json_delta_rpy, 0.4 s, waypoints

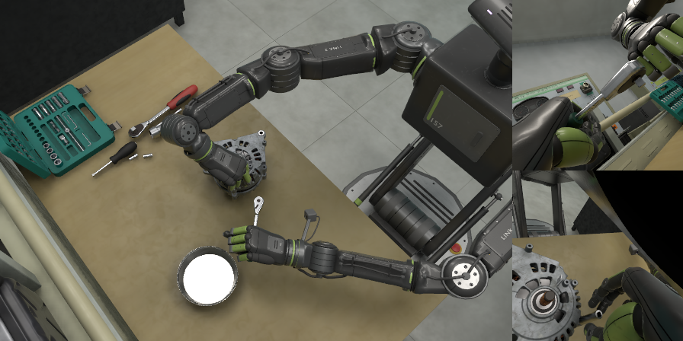R 549 -287 894, 1 0 -100, -55 84 -1, 19, tips 15 30 124, 23 64 125, 6 64 125, -10 40 62, -22 40 56. L 664 -165 905, 63 -63 -46, -30 35 -89, 0, tips 24 -67 106, 21 -45 62, 6 -40 64, -10 -39 62, -18 -34 50. Camera 855 181 1968, -30 -37 -88, -76 65 -1

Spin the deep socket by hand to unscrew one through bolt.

{"right": {"position": {"x": -0.7, "y": -1.3, "z": 0.9}, "rotation": {"roll": 0.9, "pitch": -0.2, "yaw": -45.7}, "grip": 0.21, "thumb": {"thumb_x": 0.0, "thumb_y": -0.3, "thumb_z": 0.0}, "index": {"index_x": 0.0, "index_y": 0.1, "index_z": 0.0}, "middle": {"middle_x": 0.5, "middle_y": 0.2, "middle_z": 0.4}, "ring": {"ring_x": 0.0, "ring_y": 0.0, "ring_z": 3.0}, "little": {"little_x": 0.3, "little_y": 0.0, "little_z": 1.7}}, "left": {"position": {"x": -0.1, "y": -0.6, "z": 0.2}, "rotation": {"roll": 0.1, "pitch": 0.1, "yaw": 0.0}, "thumb": {"thumb_x": 1.6, "thumb_y": -17.0, "thumb_z": -15.5}, "index": {"index_x": -1.0, "index_y": 4.8, "index_z": -1.9}, "middle": {"middle_x": 0.0, "middle_y": -0.1, "middle_z": 0.0}, "ring": {"ring_x": -1.0, "ring_y": -2.2, "ring_z": -3.3}, "little": {"little_x": 1.8, "little_y": -2.8, "little_z": -0.3}}}
